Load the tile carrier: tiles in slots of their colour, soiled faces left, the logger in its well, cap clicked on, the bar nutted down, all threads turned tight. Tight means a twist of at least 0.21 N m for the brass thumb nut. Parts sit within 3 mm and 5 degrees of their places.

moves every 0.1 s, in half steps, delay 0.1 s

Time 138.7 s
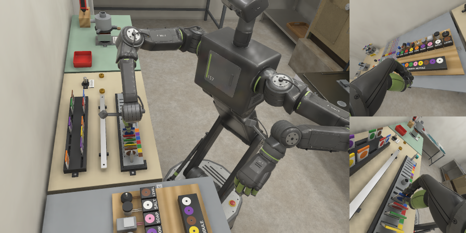C542 R472716460500600505487495599000t515538625i524553626m506554625r490543556l478542551e469636499 L570687373500600500575500567000t515458624i524450625m506450625r490458560l478460555e664646399

R501518504496500499500t501505499i499497499r500499503l501499503
R501510504482500498500t501504499r500499503l500499503
R499502506472502497500r500499503
R498498508480502498500i500498499l500500502
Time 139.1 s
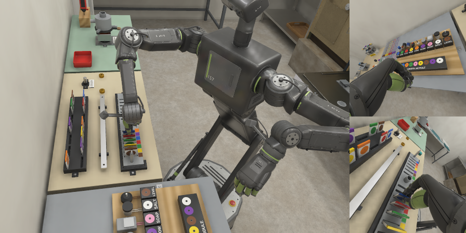C542 R472720460501600496487504599001t515537625i524552626m506554625r490541560l479540555e468637501 L570687373499600500575500567000t515458624i524450625m506450625r490458560l478460555e664646399

R499498504492500498500r500500502
R502498500t501504499m500499500l501500502
hold
Rt501499500i500501500m500501500r500500501
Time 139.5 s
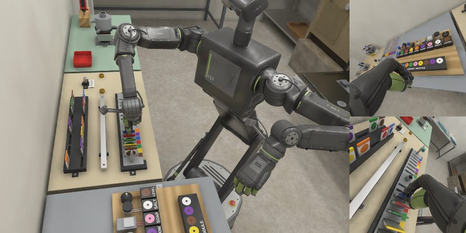C542 R472720460502599490488510599001t515537625i524553626m506554626r490541563l479540557e466636505 L570687373499600500575500567000t515458624i524450625m506450625r490458560l478460555e664646399

hold
hold
R499498504i500501500m500501500
Rt500499500
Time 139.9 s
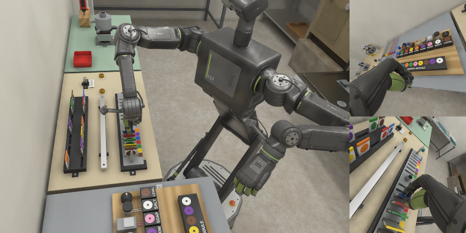C542 R472720460502599490487510599004t515536625i525554626m506555625r490541563l479540557e466636505 L570687373500600500575500567000t515458624i524450625m506450625r490458560l478460555e664646399

hold
Ri500501500m500501500
hold
hold
Ri500501500m500501500
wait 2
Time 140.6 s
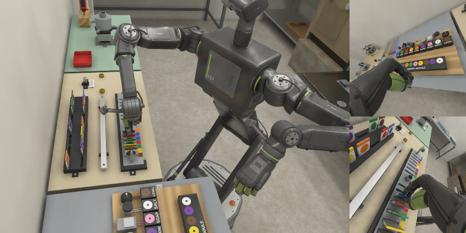C542 R472720460502599490487510599006t515535625i525556626m506557626r490541563l479540557e466636505 L570687373500600500575500567000t515458624i524450625m506450625r490458560l478460555e664646399

R500458502500492502500t500495499i499507499m500506500r500500502l500500502
R496420501500480502500
R485428495502462502500
R468460488504444503500r500499501l500499501e510466500
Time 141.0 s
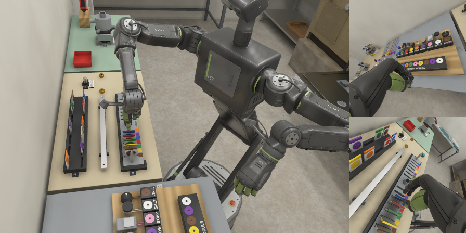C542 R471709460502600490477510597016t515531624i524561625m506563625r490541565l479540559e466631507 L570687373500600500575500567000t515458624i524450625m506450625r490458560l478460555e664646399

R447482479501436504500
R434494473501436504500
R429500470503436505500
R426500471503436505500
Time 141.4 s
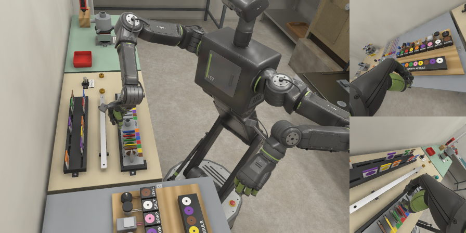C542 R459706454504600494435507575018t515530624i524563625m506563626r490540566l479539560e467626508 L570687373500600500575500567000t515458624i524450625m506450625r490458560l478460555e664646399

R428500472501436504500
R428500472499436504500
R426500471499436504500
R427502469501436506500
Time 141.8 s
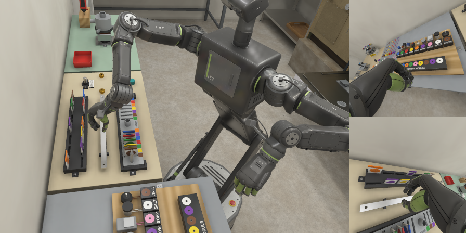C542 R443706447503600498407504536018t515530624i524563625m506563626r490540566l479539560e466627511 L570687373499600500575500567000t515458624i524450625m506450625r490458560l478460555e664646399

R429510470501436506500
R436524473501438504500e483538523
R456548485500452502500e482552517
R480566496498468502500e488546508
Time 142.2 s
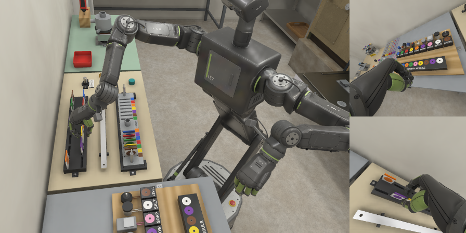C542 R429710441501600501401501489018t515530624i524563625m506563626r490540566l479539560e463632515 L570687373499600500575500567000t515458624i524450625m506450625r490458560l478460555e664646399

R494550501498484502500
R500522502
hold
hold
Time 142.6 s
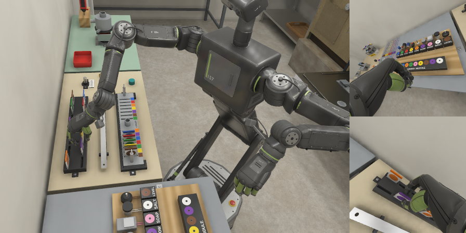C542 R427719440500600501402500479018t515530624i524563625m506563626r490540566l479539560e461638516 L570687373500600500575500567000t515458624i524450625m506450625r490458560l478460555e664646399

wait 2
R499500504t500505500i500496500m500495499
R499500506500502502500
R499500504i500496500m500495500
R500500502t500504500i500496500m500496500
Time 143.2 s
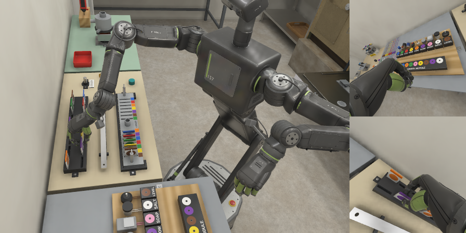C542 R427719440499600500402500480011t515534624i524560625m506560625r490540566l479539560e461639516 L570687373500600500575500567000t515458624i524450625m506450625r490458560l478460555e664646399

R500500502i500496500m500496500
R500500502t500504500i500495500m500495500
R502502502t500504500i500495500m500496500
Rt500499500i500495500m500501500
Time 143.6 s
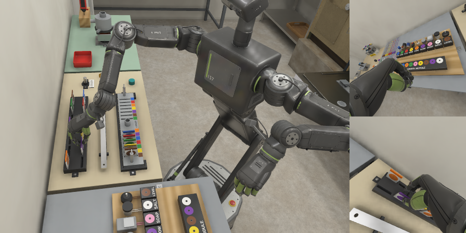C542 R427719440499600500402499480003t515537624i524555625m506555625r490540566l479539560e461639515 L570687373500600500575500567000t515458624i524450625m506450625r490458560l478460555e664646399

R501496504t500504498i499499499m500499499l500500499
R501486504t501509496i499498498m500497498r500501498l500500498
R507454504500510500500t501513496i499497498m500495498r500500497l501500497
R517422505500524500500t501511497
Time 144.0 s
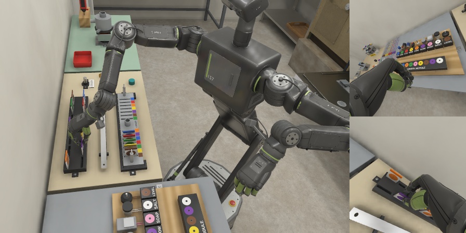C542 R427719440499600500402499480001t515538624i523554625m506554625r490540565l479539559e461638516 L570687373500600500575500567000t515458624i524450625m506450625r490458560l478460555e664646399

R533420511500542500500t501510497i499495498r500500497l501501497
R545436519502558500500t501509497r500500497
R556458527502564500500m499495497l500500498
R559474534502566502500r499500497l500500498
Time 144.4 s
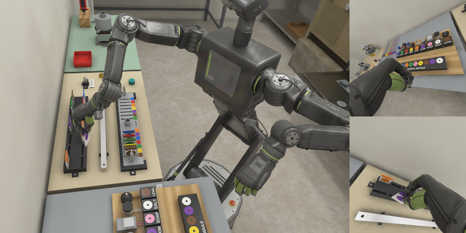C542 R433703443499600501401499510000t516539624i524554625m507554625r491540561l479540555e464630513 L570686373499600500575500567000t515458624i524450625m506450625r490458560l478460555e664646399

R559486540502566500500
R561492545502566500500r500501497l500501498e513492476
R562494545502566500500
R564492545502566500500
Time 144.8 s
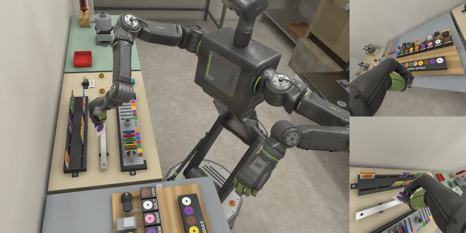C542 R446699451498600502417497556000t516539624i524554625m506554625r490540559l479540553e467627508 L570687373500600500575500567000t515458624i524450625m506450625r490458560l478460555e664646399

R564492545502566500500r500501499l500501499e507496487
R564498545502566500500e511486488
R567514544502562500500e505494493
R567534542502556500500r499501499l500501499
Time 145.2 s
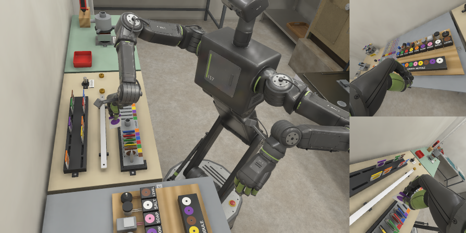C542 R460698460498600503454496589000t516539624i524554625m506554625r490541557l478541552e468625506 L570687373500600500575500567000t515458624i524450625m506450625r490458560l478460555e664646399

R549558528502536498500
R526572513
R511550506
R503520505
